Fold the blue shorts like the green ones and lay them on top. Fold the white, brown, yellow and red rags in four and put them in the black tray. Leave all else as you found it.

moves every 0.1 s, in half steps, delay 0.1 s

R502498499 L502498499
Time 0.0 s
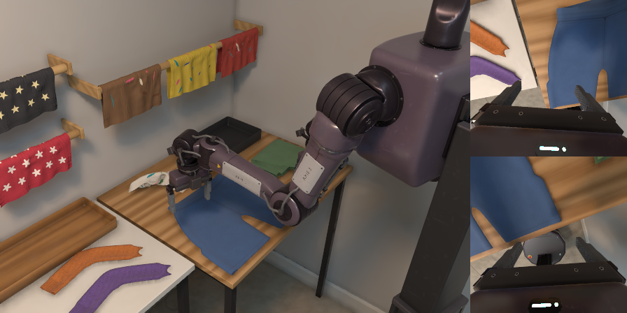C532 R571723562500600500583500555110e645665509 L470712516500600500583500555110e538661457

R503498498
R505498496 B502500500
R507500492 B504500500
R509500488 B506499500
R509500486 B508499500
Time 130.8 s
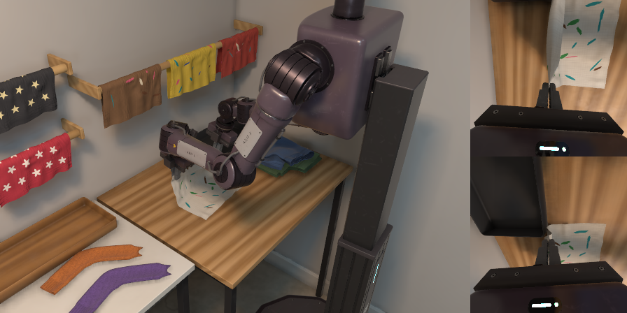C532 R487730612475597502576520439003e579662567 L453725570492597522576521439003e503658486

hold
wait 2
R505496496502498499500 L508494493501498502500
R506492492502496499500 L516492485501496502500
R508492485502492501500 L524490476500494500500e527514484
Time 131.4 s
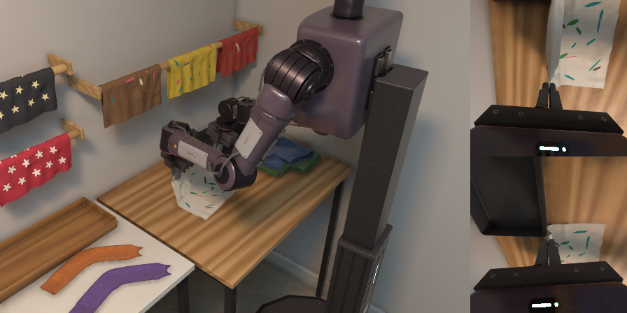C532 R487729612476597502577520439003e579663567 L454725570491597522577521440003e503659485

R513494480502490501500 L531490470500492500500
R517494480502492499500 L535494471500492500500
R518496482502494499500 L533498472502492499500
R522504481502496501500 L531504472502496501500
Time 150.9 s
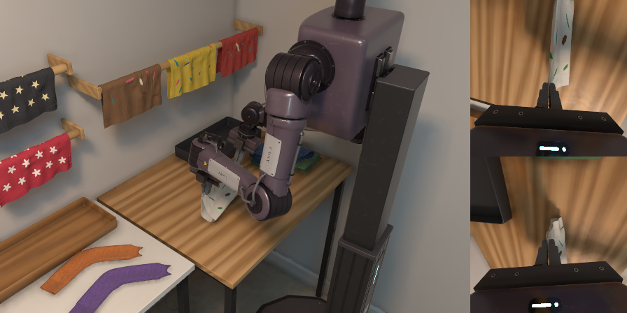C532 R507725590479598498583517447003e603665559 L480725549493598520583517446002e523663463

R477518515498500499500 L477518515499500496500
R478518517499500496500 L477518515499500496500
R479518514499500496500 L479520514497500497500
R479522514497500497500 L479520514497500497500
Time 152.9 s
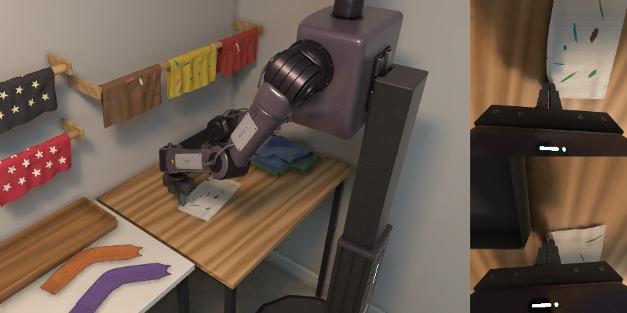C532 R486749604493599489584500446003e566657577 L459749563507599511584500446002e500655493

R499498502500500500512 L498500501498500501512
R495498504500500500519 L495500504500500500519
R493498506 L493496506500500500500
R493496506500500500526 L493496504500500500526
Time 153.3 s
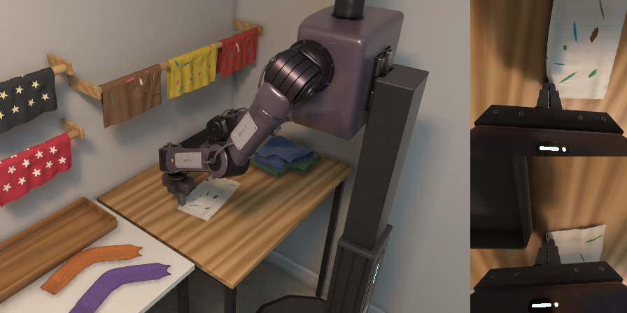C532 R485749605493599489584500446003e565657578 L458749563507599511584500446002e499655494

R495494504 L495494504
R498494501 L499494502
R500492500 L501492502
R501488502 L500488500
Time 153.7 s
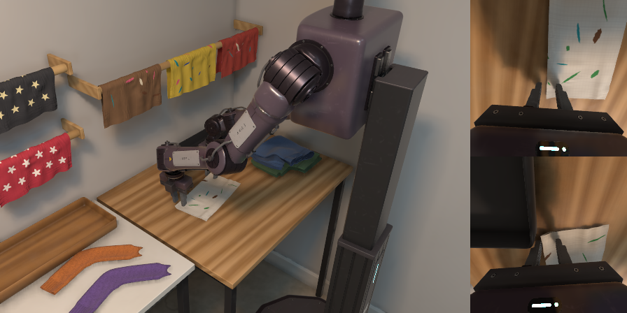C532 R483749606493599489584500446029e563656579 L456749564507599511584500446028e498654495

R500478500 L500476500
R504466499 L501466498
R504452499 L504452499
R504444499501498502500e516508499 L503442495500500500503e515510494
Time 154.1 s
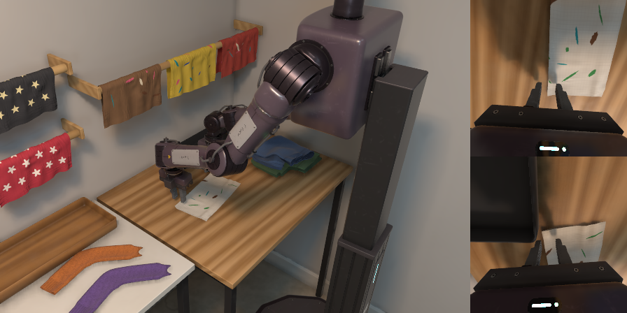C532 R483744606493599489584500446029e565657577 L456744565507599511584500445028e498654494

R513458496505488503500 L496442478500496506500e520516477
R524478497509478504500 L493452460501494512505
R526486497512472505500 L490454451502492514500
R526486497514470504500 L488454451500492513508
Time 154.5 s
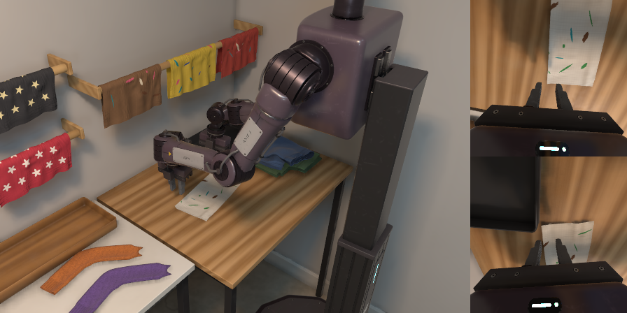C532 R485736606491599492589504454029e572660576 L455732560502599511585505448028e503658487

R528488496514470504500 L488456451500492513500
R526488497512472505500 L488456453502494514500
R526488495512472505500 L488456453502494514500
R526488495512470505500 L488456453500492515505
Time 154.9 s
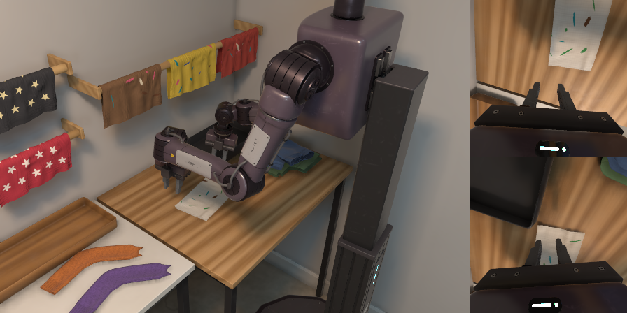C532 R491733605489599500596511476029e582663576 L452723549490599512587514453036e509661478

R528488496512470505500 L488456453500492515500
R526486497512472505500 L488456453502494514500
R524488495512474505500 L490458457501494512500
R522490496509478504500 L491462463501494510503
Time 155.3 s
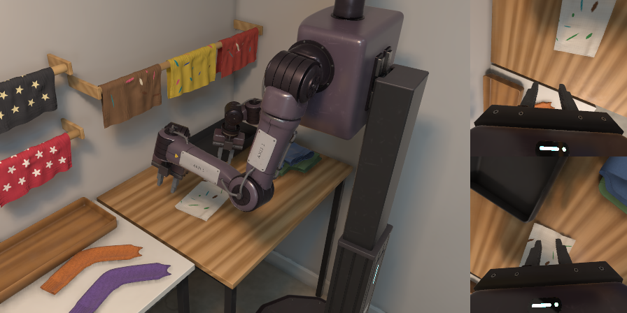C532 R496730604484599507599516499029e592664578 L449713539479597513587525458041e514662469

R518492499507482502500 L494472471500494508500
R512494499505488503500 L496480478500496506500
R506496498504494501500 L499490488
R504498499502498499500
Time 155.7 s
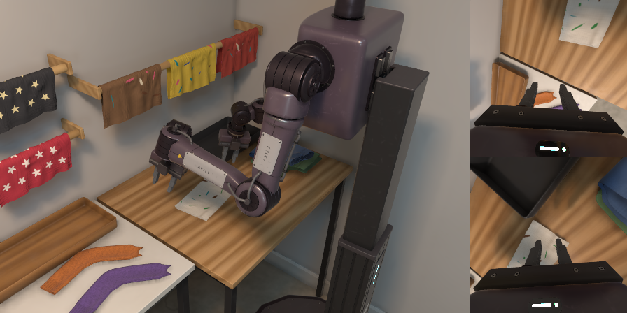C532 R500728603481598510597518514029e598664580 L447706532472595512587531461044e517663466

hold
hold
B500500501
B500500511
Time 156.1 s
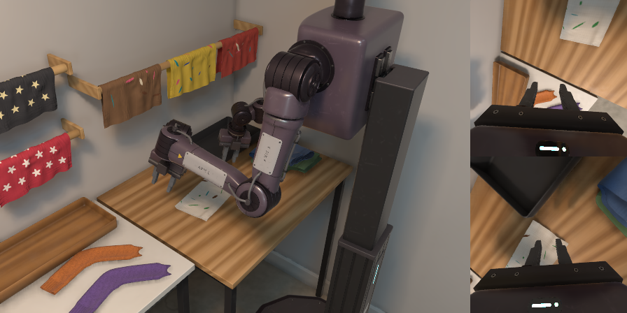C532 R500728603481598511597517515029e598664581 L447706532472595512587531461044e517663466

B500500528
B500500545
B500500555
B500500557
